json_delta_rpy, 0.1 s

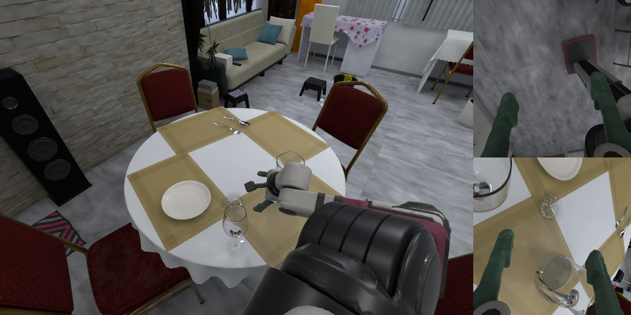R 322 -515 201, 54 -21 -82, 39 -79 47, 100. L 270 287 602, 0 0 -100, 0 -100 0, 100. Camera 98 -68 794, 43 -60 -67, -81 -58 0

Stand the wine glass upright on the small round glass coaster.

{"right": {"position": {"x": -12.3, "y": 12.8, "z": -3.1}, "rotation": {"roll": 2.8, "pitch": 0.2, "yaw": -0.9}}}
